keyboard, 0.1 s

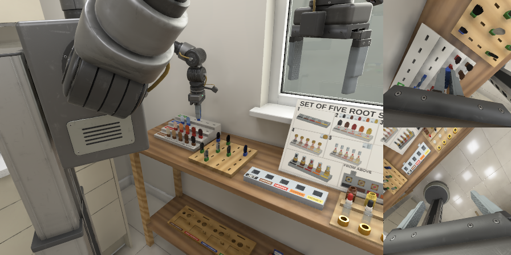R 226 112 436, 0 100 0, 38 0 -92, 110. L 9 441 1121, 0 100 0, -31 0 -95, 11. Base. Camera 584, -2 41 91, 100 6 0

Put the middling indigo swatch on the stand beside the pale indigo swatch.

L> a5 f1 w14 e5 x11
